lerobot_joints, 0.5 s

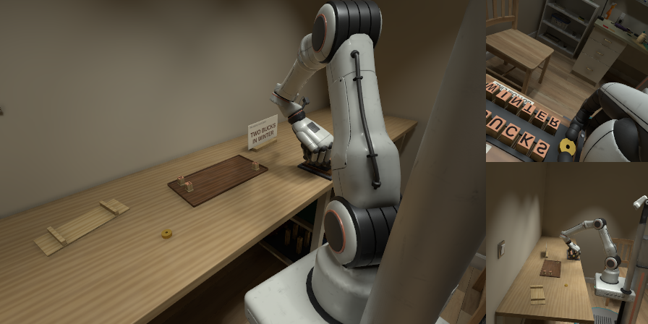R joints 26 25 99 -60 102 126, 434 -325 825, 3 -17 -98, -99 -17 0, 9, tips 24 46 154, 25 88 157, 9 64 89, -15 61 79, -31 59 72. Torso joints 376. Base. Camera -101 355 1264, 75 -48 -46, -54 -84 -2
{"j1.pos": 25.6, "j2.pos": 24.7, "j3.pos": 98.6, "j4.pos": -59.6, "j5.pos": 102.4, "j6.pos": 125.5, "grip.pos": 6, "thumb_x.pos": 23.9, "thumb_y.pos": 45.8, "thumb_z.pos": 154.2, "index_x.pos": 24.9, "index_y.pos": 87.6, "index_z.pos": 156.5, "middle_x.pos": 8.9, "middle_y.pos": 64.2, "middle_z.pos": 88.9, "ring_x.pos": -14.7, "ring_y.pos": 61.3, "ring_z.pos": 79.4, "little_x.pos": -31.3, "little_y.pos": 59.3, "little_z.pos": 72.2, "t1.pos": 376.0, "forward.pos": 0.0, "left.pos": 0.0, "turn_left.pos": 0.0}

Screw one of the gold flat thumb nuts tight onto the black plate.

{"j1.pos": 28.3, "j2.pos": 28.0, "j3.pos": 92.9, "j4.pos": -58.0, "j5.pos": 107.8, "j6.pos": 115.0, "grip.pos": 12, "thumb_x.pos": 23.9, "thumb_y.pos": 40.0, "thumb_z.pos": 154.7, "index_x.pos": 24.1, "index_y.pos": 93.1, "index_z.pos": 156.6, "middle_x.pos": 8.9, "middle_y.pos": 63.6, "middle_z.pos": 89.3, "ring_x.pos": -15.0, "ring_y.pos": 61.8, "ring_z.pos": 79.0, "little_x.pos": -31.2, "little_y.pos": 59.3, "little_z.pos": 73.2, "t1.pos": 376.0, "forward.pos": -0.1, "left.pos": 0.0, "turn_left.pos": 0.0}
